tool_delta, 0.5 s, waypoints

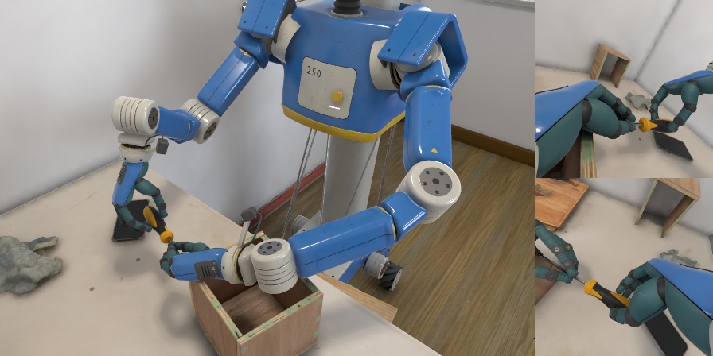R -241 581 639, 45 89 -1, -77 38 -52, 27, tips 14 24 124, 23 65 125, 6 68 125. L -178 584 558, -53 38 76, 83 2 56, 0, tips 16 -39 125, 24 -50 125, 7 -53 126. Base. Camera 1443, 0 59 81, 100 0 0

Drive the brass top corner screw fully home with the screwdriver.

R498500502412501475518t501492500i501511500m500510500 L494501504500504498501t500493498i499501499m500504498 B500500500
